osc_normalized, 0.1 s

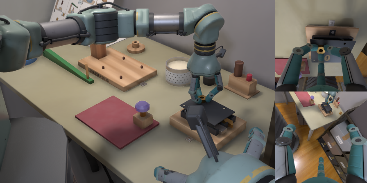R 429 -106 1062, 19 74 -65, 95 -30 -6, 142, tips 0 -82 147, 71 41 147, -71 41 147. L 572 444 817, 0 -5 -100, 92 -38 2, 17, tips 0 16 145, 15 -9 145, -14 -7 145. Base. Camera 285 -449 1448, 9 83 -55, 99 -13 -4

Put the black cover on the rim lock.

[0.000, 0.000, 0.000, 0.000, 0.000, 0.000, -1.00, 0.000, 0.000, 0.000, 0.000, 0.000, 0.000, 0.000, 0.000, 0.000, 0.000, 0.000, 0.000, 0.000, 0.000, 0.000, 0.68, 0.000, 0.000, 0.000, 0.000, 0.000, 0.000, 0.000, 0.000, 0.000, 0.000, 0.000, 0.000]
